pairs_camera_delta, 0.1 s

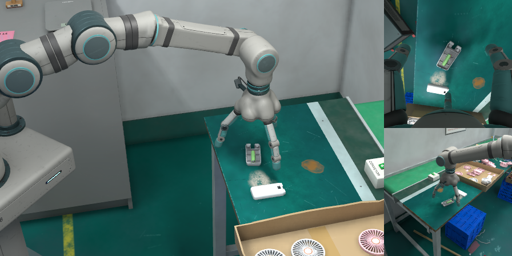R 179 41 1793, 3 79 62, 100 1 -6, 184, tips 0 -105 179, 90 52 179, -91 52 179. Camera 1201, -3 -79 -61

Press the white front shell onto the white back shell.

thumb thumb_x=+0 thumb_y=-1 thumb_z=+0 index index_x=+1 index_y=+1 index_z=-1 middle middle_x=-1 middle_y=+1 middle_z=-1
